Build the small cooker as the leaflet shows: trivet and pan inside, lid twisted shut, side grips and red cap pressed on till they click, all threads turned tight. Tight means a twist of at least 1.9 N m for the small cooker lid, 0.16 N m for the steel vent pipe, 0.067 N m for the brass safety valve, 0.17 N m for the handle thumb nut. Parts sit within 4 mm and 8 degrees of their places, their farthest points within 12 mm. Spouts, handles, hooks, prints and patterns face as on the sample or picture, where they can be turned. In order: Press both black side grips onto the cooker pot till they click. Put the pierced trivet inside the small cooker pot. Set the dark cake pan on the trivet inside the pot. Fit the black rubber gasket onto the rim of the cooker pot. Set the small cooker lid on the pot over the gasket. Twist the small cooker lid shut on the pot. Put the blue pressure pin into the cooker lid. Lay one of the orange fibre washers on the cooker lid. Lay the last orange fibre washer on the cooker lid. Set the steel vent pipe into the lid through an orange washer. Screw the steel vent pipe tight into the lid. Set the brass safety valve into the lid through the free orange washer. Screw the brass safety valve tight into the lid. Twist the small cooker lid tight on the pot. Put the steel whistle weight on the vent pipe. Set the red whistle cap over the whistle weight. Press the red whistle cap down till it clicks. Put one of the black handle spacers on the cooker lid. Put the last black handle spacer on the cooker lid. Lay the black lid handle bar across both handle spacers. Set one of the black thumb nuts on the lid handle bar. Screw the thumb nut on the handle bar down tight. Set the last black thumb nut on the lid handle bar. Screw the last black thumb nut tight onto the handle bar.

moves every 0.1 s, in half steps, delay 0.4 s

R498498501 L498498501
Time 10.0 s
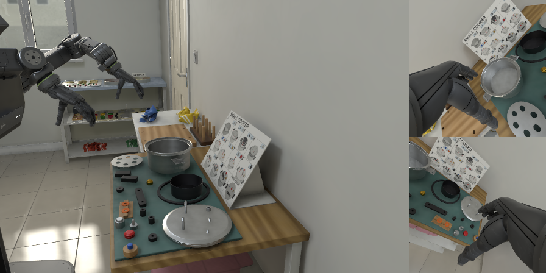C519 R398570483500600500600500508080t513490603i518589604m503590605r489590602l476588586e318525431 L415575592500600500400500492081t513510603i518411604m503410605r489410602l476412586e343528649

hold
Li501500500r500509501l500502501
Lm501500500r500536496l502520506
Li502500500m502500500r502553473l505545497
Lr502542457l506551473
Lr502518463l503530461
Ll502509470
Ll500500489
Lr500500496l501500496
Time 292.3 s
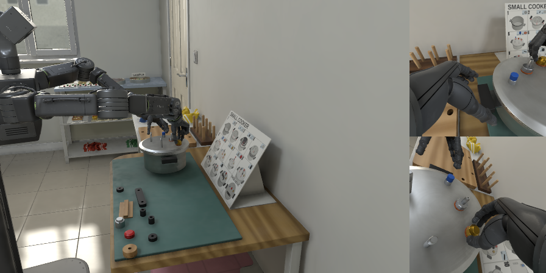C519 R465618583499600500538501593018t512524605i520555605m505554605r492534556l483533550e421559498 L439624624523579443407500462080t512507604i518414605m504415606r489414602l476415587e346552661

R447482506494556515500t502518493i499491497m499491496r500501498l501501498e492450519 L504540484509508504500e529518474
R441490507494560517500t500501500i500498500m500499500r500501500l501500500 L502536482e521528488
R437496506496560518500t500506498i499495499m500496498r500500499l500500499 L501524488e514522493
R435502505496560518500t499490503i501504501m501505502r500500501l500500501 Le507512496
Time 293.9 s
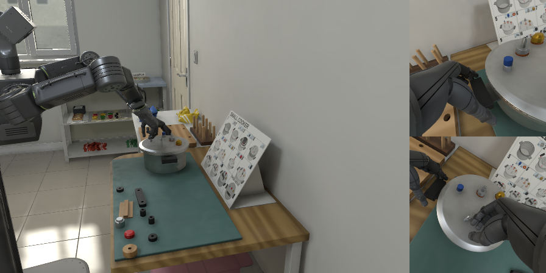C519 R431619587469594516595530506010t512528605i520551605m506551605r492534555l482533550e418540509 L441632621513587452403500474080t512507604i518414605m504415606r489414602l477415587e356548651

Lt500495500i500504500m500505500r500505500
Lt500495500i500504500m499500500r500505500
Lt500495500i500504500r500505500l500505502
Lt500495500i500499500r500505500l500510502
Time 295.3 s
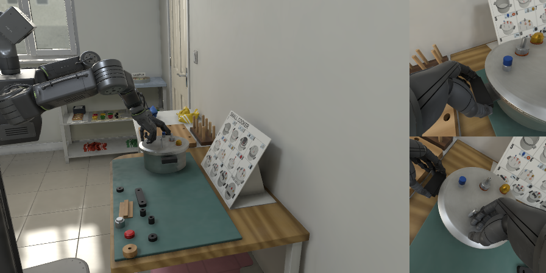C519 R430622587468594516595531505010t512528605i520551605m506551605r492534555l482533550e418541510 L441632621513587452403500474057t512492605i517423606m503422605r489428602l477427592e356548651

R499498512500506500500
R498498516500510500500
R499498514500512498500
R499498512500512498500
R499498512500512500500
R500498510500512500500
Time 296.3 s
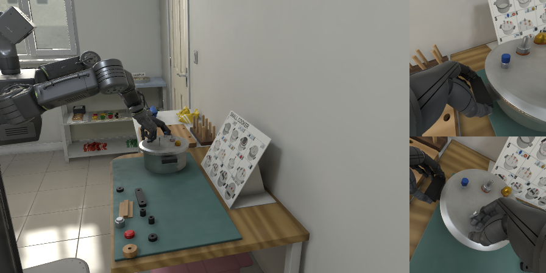C519 R430622591470594519595531496010t512528605i520551605m506551605r492534555l482533550e418542514 L441632621513587452403500474057t512492605i517423606m503422605r489429602l477427592e356548651

R502498511500512500500
R502498511500512500500
R501498513500512498500
R503500515500510498500i500500499 L495498495
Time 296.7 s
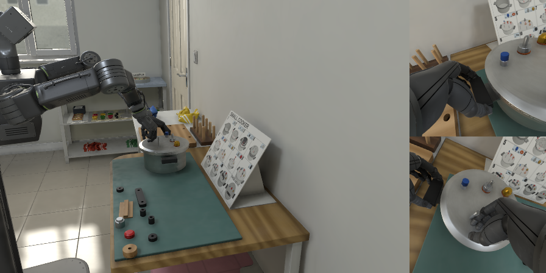C519 R431622592472594521594531488010t512528605i520551606m506551605r492534555l482533550e417542517 L441632621513587452403500474057t512492605i517423606m503422605r489429602l477427592e356548651

R504502517 L494498490
R506502520 L493498488
R506502520i501503501 L491498484
R505502522i502505502 L492498482t507460487i500530497m501520498
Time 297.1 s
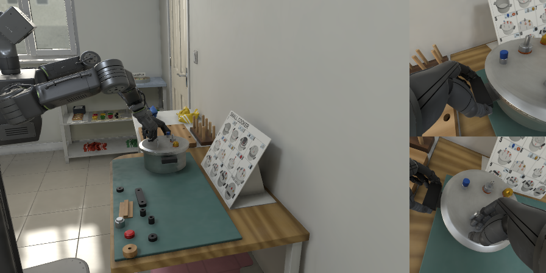C519 R431622594473594523593531481010t512528605i520550606m506551605r492534555l482533550e417543519 L441632621513587452403500474057t512492605i517423606m503422605r489429602l477427592e356548651

R505502524i502507502 L490498479i501532497m501522498
R503502521i503509502m500502501 Lt507461486i501530498m502520498
Ri504511503
Ri505513504m500503502
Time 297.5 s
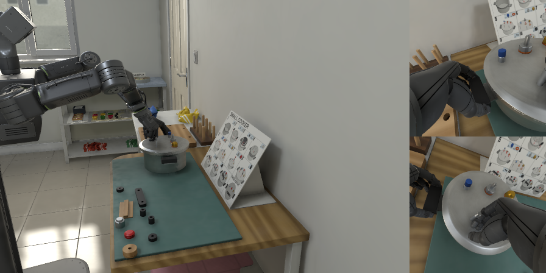C519 R432622596474594523593531478006t512528605i518545603m506549604r492534555l482533550e417544522 L440632620513587452404500473057t508488604i516419605m502418605r489428602l477427592e355549653

Ri505514504m500504502
Ri506514503
Ri506515503m500505503
Ri507516503
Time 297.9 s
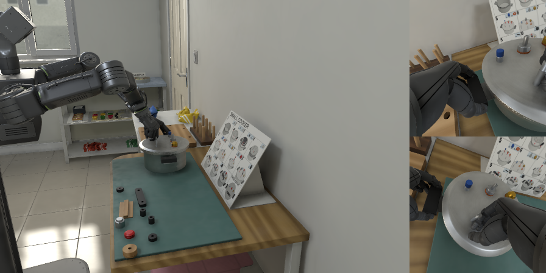C519 R433622597475594524593530478006t512528605i517545604m505548604r492534555l482533550e417544522 L440632620514587453404500472057t506485603i515416604m501415604r487426602l477427592e354549653

R502502517i508516503m500506503 L494500480
R506504520i508517503 L493498478
R505504522i509517503 L493498476
Ri509518503
Ri510518503m500507503
Ri510519503
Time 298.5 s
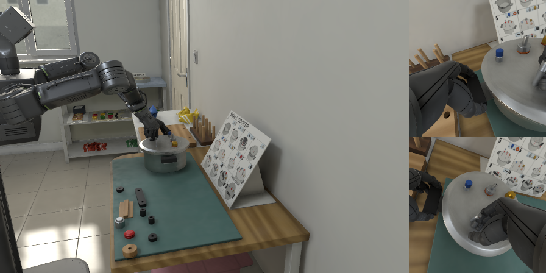C519 R433622598475594524593530477007t512528605i518547604m505549605r492534555l482533550e417544523 L440632621514587453404499471057t505484603i515415603m501414604r487425602l477427592e354549653

Ri511519503m500507503
Ri512519502m500507503
Ri512519502m500508503 L493500476
R502504511i513519501 L495500478
R499502504e499500504 L498500483
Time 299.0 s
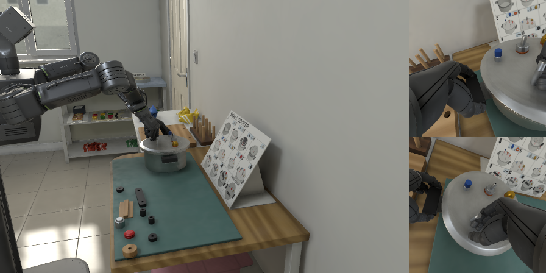C519 R433622598475594524593530477008t512528605i518548605m505549605r492534555l482533550e417544523 L440632620514587453404499471057t504483603i515414603m501413604r486424602l477427592e354550654

R496500499i513520501e499494496 L499500487
R494498492m500508503 L500500492
R493496488 L503502497
R493496484i510515501 L502502499497504497500t507473492i501526501m501517500r502503500
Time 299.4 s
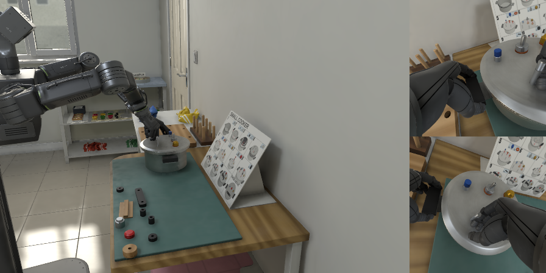C519 R433622598475594524593530477008t512528605i520548605m505550605r492534555l482533550e417544523 L440632621514587453404500471057t504483603i515414603m501413604r485424602l477427592e354549654

R494496482i508512502 L502502499491504496500t501489498i500508501m500505500r499500500
R495498485i505509502 L499504498481502494500t498498500i499498500m499498500r498498500
Ri502506501m500504502 L496504499475502492500t498499500i499497500m499497500r499496500l500498500
R500500492i498502500m500502502 L498506500473500492500t499500499i499497499m499497500r500496500
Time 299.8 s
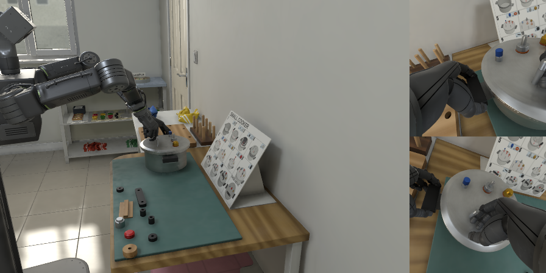C519 R431622596474594524593531478013t512528605i525556605m505552605r492534555l482533550e417542521 L440632622513587452404500472057t508485603i516416604m503415604r488426602l477427592e355548652

Ri496498500m500501501 L498504500481500494500t499501499i500498500m500497500r500496500
Ri495495500m500500501 Lt499502500i500497500m500497500r500496500l501499500
R499502496i495493499 Lt499501500i500499500m500499500r500498500
Ri496492499m499500500 Li500502500m500502500l500498500
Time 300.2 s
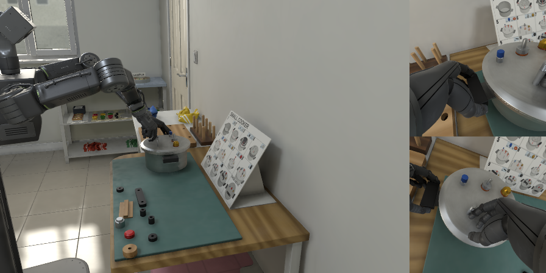C519 R431621594474594524593531479018t512528605i529563607m505554607r492534555l482533550e417542519 L441632621516580442404500474062t506487603i515412603m501412604r486424602l476426592e354552654

Ri496493499m500500499 Lt507508501i502511502m502507501r504503500l500498499
Ri497495499m500500499 Li502511502m502512501
Lt506499501i502505502m501503501r503501500l500496499
Rm500499500 Lt502503500i501509501m500510500r502501500l499498499
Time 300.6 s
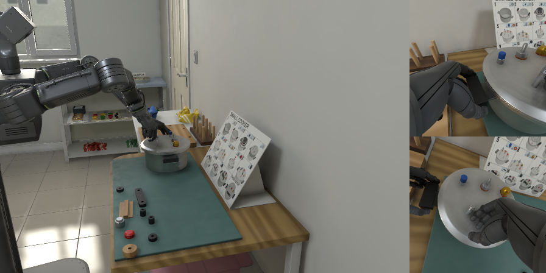C519 R431621594474594524593531479014t512528605i523557607m505553607r492534555l482533550e417542519 L441632621517577438404500473066t505489603i515410603m501410604r486420602l477424591e353554656

R497494497 Li501510501m500510500
R497478497 Li500511500m500511499
R497456493t500498500i500502500m500502500 Li500507500m501507499l501501501
R498438473497492497500t500492500i500508500m500507500
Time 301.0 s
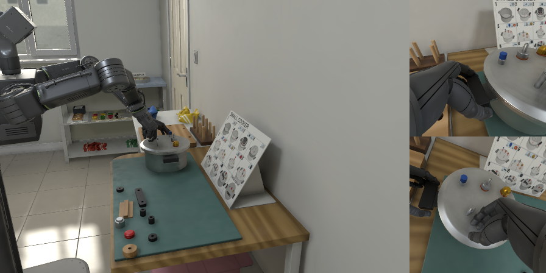C519 R431622594474594523593531479011t512528605i520551606m505552606r492534555l482533550e417542519 L441633622517577438404500473063t512493604i518418605m503417605r489424602l477423591e353554656

R496430446495484495500t500487500i500513500m500512500 L497498497t500498501r499500500l500501500
R494448410492476490500t500487500i500513500m500512500e493458416 Ll500499500
R492472383492474490500e491468395 Lt500497501m500503500
R492496369492474490500e490482383 Lt500496500i500503500
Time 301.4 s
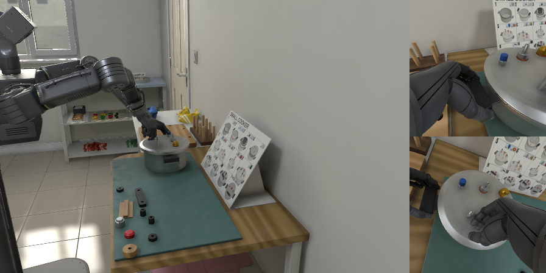C519 R431618594474594523593531480013t512527605i520552606m505553606r492534555l482533550e416539517 L441633621517577438404500473061t513499604i518425605m503426605r490424602l477423591e353554656

R491510362492476490500e488498376 Lt500496500m500502500
R491516362492476490500e487520363 Li500502500
R491520362492478490500e482542358 Lt500496500
R491524362494478490500e471562350 Lt500495500m500501500
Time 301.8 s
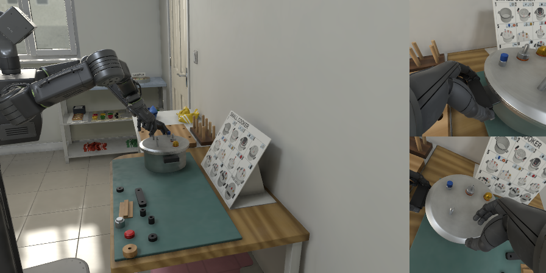C519 R431610579477596517596525491040t512513605i520566606m505565606r492534555l482533550e415533500 L441632621517577438404500473061t513499605i518426605m504426605r489424602l477422591e353554655

R491528362494480490500e457574348 Lm500501501
R490528364496480491500e439586348
R490528366496480491500e418596350 Lt500495501i501502501
R490532366496480491500e397606359 Li501501501m500501500
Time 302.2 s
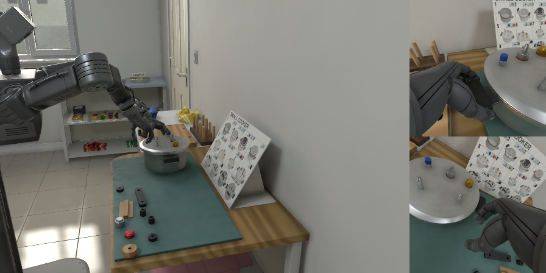C519 R430613553482598510598518505041t512512605i520567606m505566606r492534555l482533550e412538476 L441633621517577438404500473060t513499604i517425605m503426605r489424602l477423591e353554655

R490534366494480490500e380606371 Lt500494501
R492534367494482490500e361596390
R492534365494482488500e350580405
R492536367496482489500 Lm501501499
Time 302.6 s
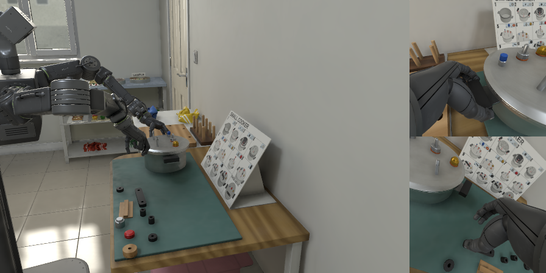C519 R429617533486599506598513515041t512512605i520567606m505566606r492534555l482533550e399554450 L441632621517577438404500473061t512498604i518425606m503425606r489424602l477423591e353554655

R490538364496482489500 Lt501494500
R492540365496480489500 Li499502500
R492542369496480489500 Lm500501500
R492546375496482491500e392508487 Li499502499
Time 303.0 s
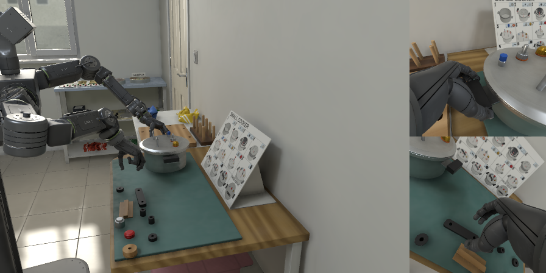C519 R428624508492600503596507527041t512512605i520567606m505566606r492534555l482533550e374569433 L441632621517577438404500473061t512498605i518424606m503425606r489424602l477423591e353554655

R493546388498486491500e417504495 Lt502494500
R494544410497490493500 Lm500501500
R494538437
R496524464
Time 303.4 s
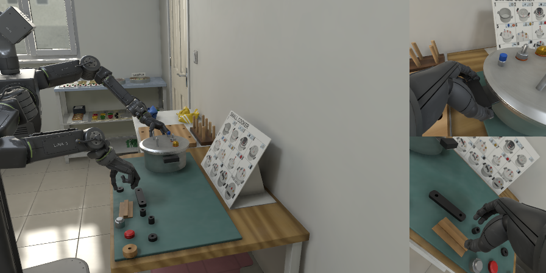C519 R427631485497600501593502538041t512512605i520567606m505566606r492534555l482533550e351573428 L441632621517577438404500473060t512497604i517424605m504424605r489424602l477423591e354554655

hold
hold
hold
hold
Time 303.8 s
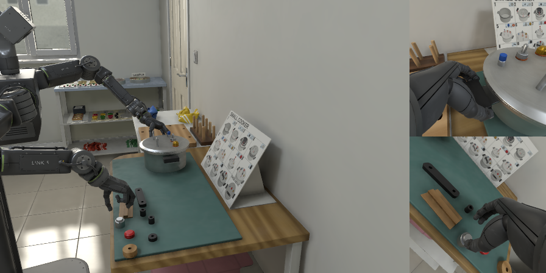C519 R426638473500600500591500542041t512512605i520567606m505566606r492534555l482533550e343573427 L441632621517577438404500473060t512497604i517424605m504424605r489424602l477423591e354554655

Li501502501
Lm499501500
R499498504
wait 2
Li499502500
R498498501 Lm501501500
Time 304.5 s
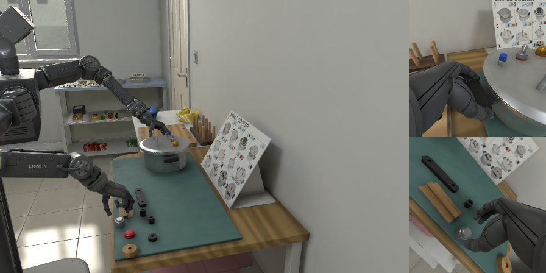C519 R426638472500600500591500542041t512512605i520567606m505566606r492534555l482533550e343573427 L441632621517577438404500473061t512498604i518424606m503424605r489424602l477423591e354554655

Lt502493501
hold
R498506501 Lm500501501
R498518500
R498532500
R500544498500498500500 Lt502493500m500501500
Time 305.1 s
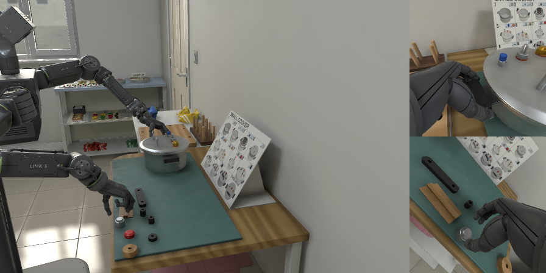C519 R426638473500600500591500542041t512512605i520567606m505566606r492534555l482533550e343573427 L441632621517577438404500473061t512498605i517424605m504424605r489424602l477423591e354554655

R500546500
R498540500e514510501
R498528500 Li500501500m500501499
hold
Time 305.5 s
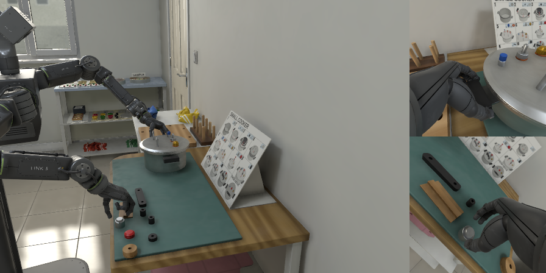C519 R427643473500600500591500542041t512512605i520567606m505566606r492534555l482533550e345573427 L441632621517577438404500473060t512497605i517424605m503424606r489424602l477423591e354554655

hold
R498500501 Li500502500
Rt500507500i500495500m500494500
hold
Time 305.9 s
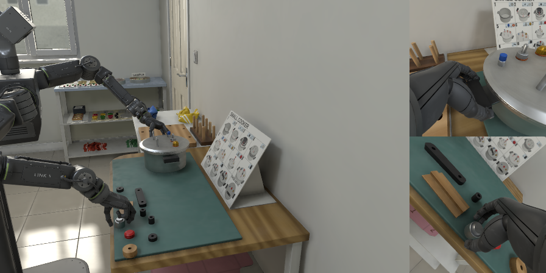C519 R427649473500600500591500542041t512512605i520567606m505566606r492534555l482533550e347574427 L441632621517577438404500474060t513497604i518424605m503424605r489424602l477423591e354554655

Rt500506500i500494500m500494500
Rt500506500i500494500m500494500
Ri500494500m500494500
Rt500505499i500494499m500494499
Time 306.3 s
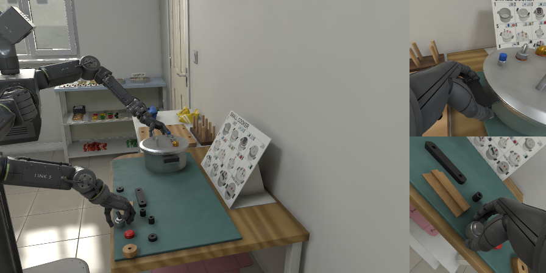C519 R427649473500600500591500542032t512517605i520563606m505562606r492534555l482533550e347574427 L441632621517577438404500474060t513497604i518424605m503424605r489424602l477423591e354554655

Rt500500499i500493500m500499499
Rt500504499i500498500m500497499
Rt501510498i500498499m500495498r500500499l500500499
Rt501515497i499497498m500494498r500500497l500500498
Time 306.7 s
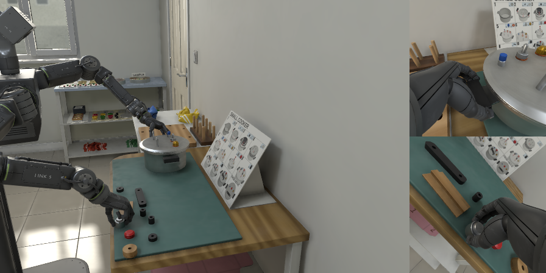C519 R427649473500600500591500542023t512520605i520556606m505557606r492534555l482533550e347574427 L441632621517577438404500474060t513497604i518424605m503424605r489424602l477423591e354554655

Rt501512497
Rt501510498r500500498l501500498
Rr499500498l501500498 Lt503493500
Rr499500498
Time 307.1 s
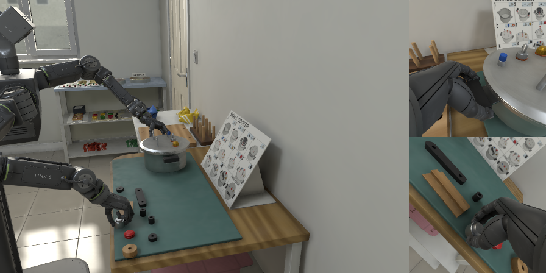C519 R427649473500600500591500542021t513521605i520555605m505556606r492534553l482533549e347574427 L441632621517577438404500474060t513497604i518424605m503424605r489424602l477423591e354554655

hold
Rt500511497r500500498l500500498 Lt502493501m500501501
R498494501
R499480504
R502460511500498500500r500501498l500501498
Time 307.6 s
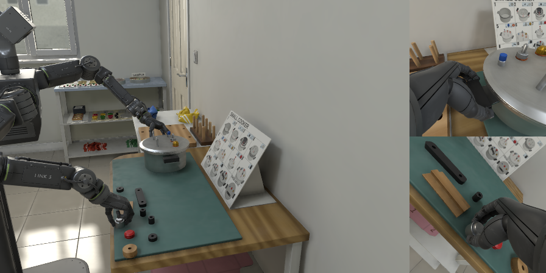C519 R427649473500600500591500542022t513521605i520555605m505556606r491534551l483533546e347574427 L441632621517577438404500474060t513497604i518424605m503424605r489424602l477423591e354554655

R508444535500496500500
R514432563500492500500i500495499m500493498 Lm500501499
R523434587500490500500t500512497r500501499l500501499e556502505
R527438605500488500500t500513497i499494499m500492497
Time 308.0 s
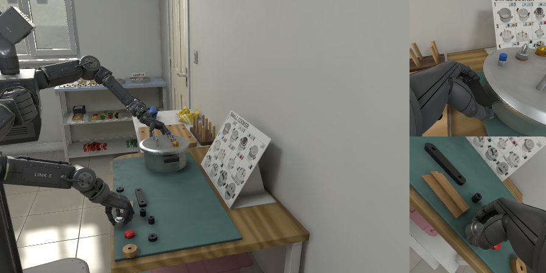C519 R427646473500600500591500542021t513522604i520555605m505556606r492534549l482533544e347574427 L441632621517577438404500474060t513497605i518424605m503424606r489424602l477423591e354554655

R529444614500488500500r500501499 Lt502493500
R530448618500488498500t501513497
R530452618500490498500
R530456620500490498500
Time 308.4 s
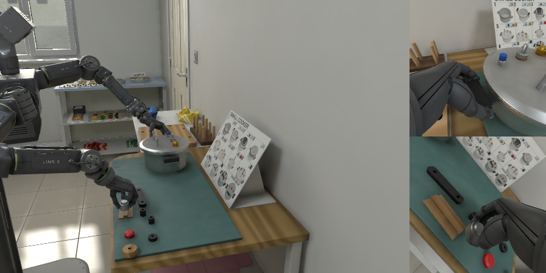C519 R430636486500600500588500547021t512522604i520555605m505557606r492535547l482535543e354573428 L441632621517577438404500474060t513497605i518424605m503424605r489424602l477423591e354554655

R530458620500490500500
R529460622502490500500
R531462622502490500500 Lm499502500
R529462622502490500500e608450583
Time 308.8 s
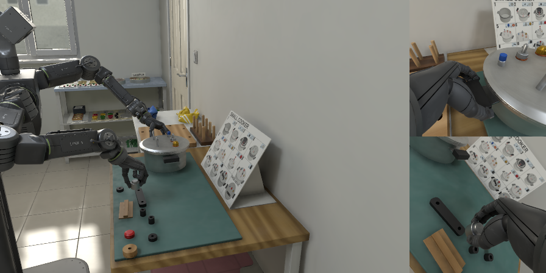C519 R437627508500600499585500553021t512521605i520555606m505556606r492536547l482535543e374569433 L441632621517577438404500474060t513497605i518424605m503424605r489424602l477423591e354554655

R531464622500490498500e603450596
R531464622500490498500 Li500502500m500501500
R531466622500490498500
R531466622500492498500
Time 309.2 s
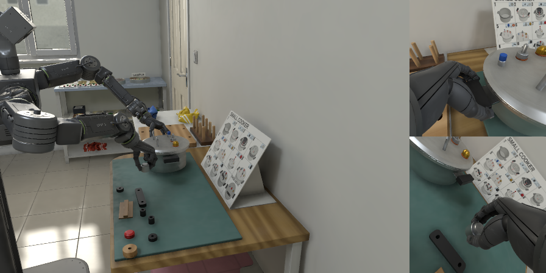C519 R442621528499600500581501558021t512521605i520555606m505556606r492536547l482535543e394561444 L441632621517577438404500474060t513497605i518424605m503424605r489424602l477423591e353554655

R531468624502492499500 Lm501501500
R529470624502492499500e556474614 Lt501492500
R531472624502490500500e547474616
R531474622500490498500
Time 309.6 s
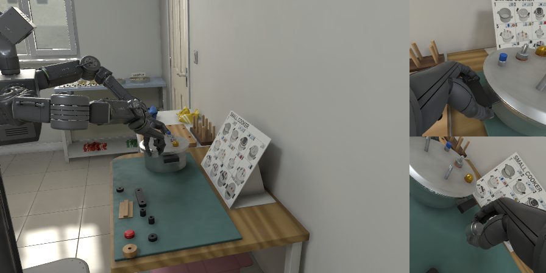C519 R447616546500600499579501562021t512522605i520555606m505556606r492536547l482535543e408554461 L441632621517577438404500474060t513497605i518424605m503424605r489424602l477423591e353554655

R533476623500490498500
R531480622500492498500
R530484618502492499500
R526492607502492499500
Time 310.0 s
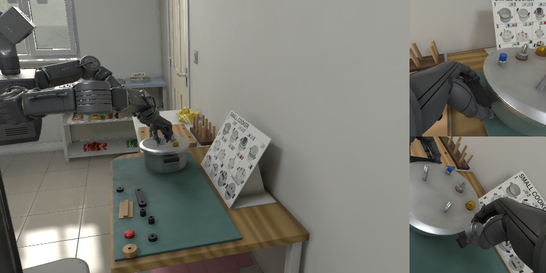C519 R453612567499600499575501566021t512522605i520555606m505556606r492536547l482535543e417550481 L441632621517577438404500474060t513497604i518424605m504424605r489424602l477423591e353554655

R522506581e505512585 Li500503501
R514516553
R509516525
hold
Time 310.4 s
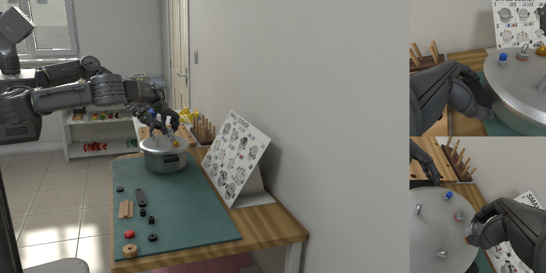C519 R458610587499600499572501570021t512522605i520555606m505556606r492536547l482535543e420550500 L441632621517577438404500474060t513497604i518424605m504424605r489424602l477423591e353554656

hold
hold
Lm499502500
Li499503499
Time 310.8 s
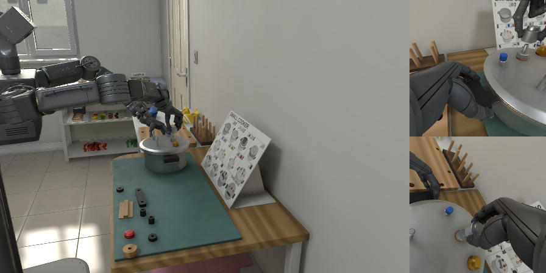C519 R460612595500600500571500571021t512522605i520555606m505556606r492536547l482535543e421551508 L441632621517577438404500474060t513497604i518424606m504424605r489424602l477423591e353554656

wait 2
R497498495
hold
Lt500493500
Lm500501500
Rt502513496
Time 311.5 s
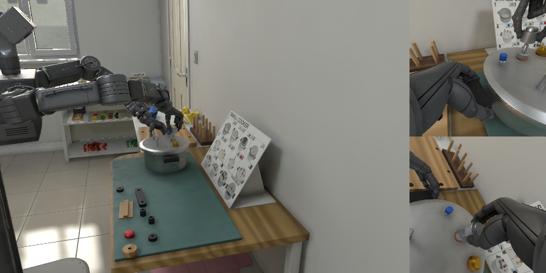C519 R460612594500600500571500570021t512522605i520555606m505556606r492536547l482535543e421551507 L441632621517577438404500474060t513497604i517424605m503424605r489424602l477423591e353554656

Li500502501
Lm501502500
R496498501 Li500503501
R493500503
